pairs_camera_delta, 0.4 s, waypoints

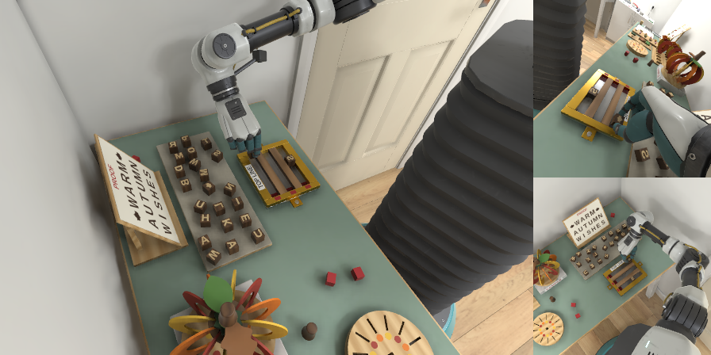R -35 -68 757, 10 59 80, 45 69 -57, 6, tips 15 33 124, 15 62 125, 7 45 63, -10 43 56, -22 42 51. Base. Camera 597, 8 -63 -78

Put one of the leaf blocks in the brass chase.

position x=-1 y=+7 z=+8 rotation rx=+0.0 ry=-0.1 rz=+0.0 grip=-6 thumb thumb_x=+1 thumb_y=+11 thumb_z=-3 index index_x=+2 index_y=-11 index_z=-3 middle middle_x=+0 middle_y=+0 middle_z=+0 ring ring_x=+0 ring_y=-1 ring_z=+0 little little_x=+1 little_y=-1 little_z=+0 | base forward=+0 left=+0 turn_left=+0.0
